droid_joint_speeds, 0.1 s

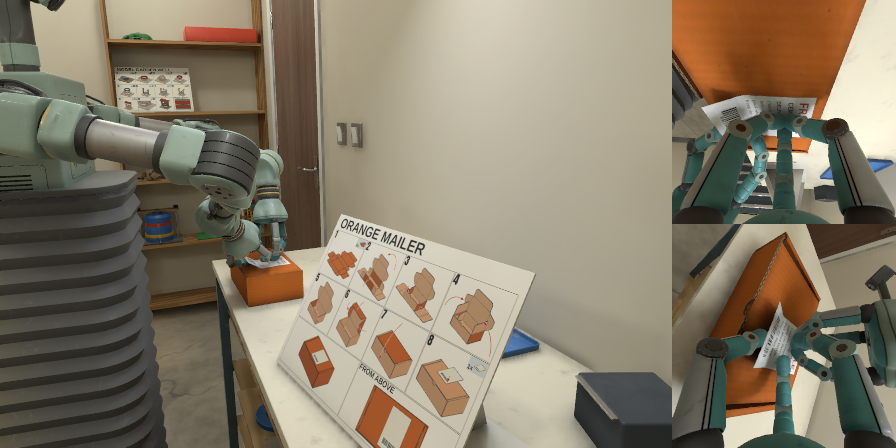R joints 80 22 -118 114 20 -40 133, 457 85 104, 37 69 -62, 83 5 55, 30, tips 0 -28 146, 18 10 146, -18 10 146. L joints 80 35 -99 95 -111 72 77, 506 109 90, 0 -29 -96, 79 59 -18, 0, tips 0 8 143, 6 -2 144, -5 -2 145. Torso joints 448. Base. Camera 355 -1090 451, 25 94 -23, 96 -27 -2

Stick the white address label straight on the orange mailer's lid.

[-0.03, 0.01, 0.02, 0.04, 0.00, -0.02, 0.01, 0.75, 0.000, 0.000, 0.000, 0.000, 0.000, 0.000, 0.000, 0.000, 0.000, 0.00, 0.00, 0.00, 0.00, 0.00, 0.00, 0.00, 1.00, 0.000, 0.000, 0.000, 0.000, 0.000, 0.000, 0.000, 0.000, 0.000, 0.000, 0.000, 0.000, 0.00]
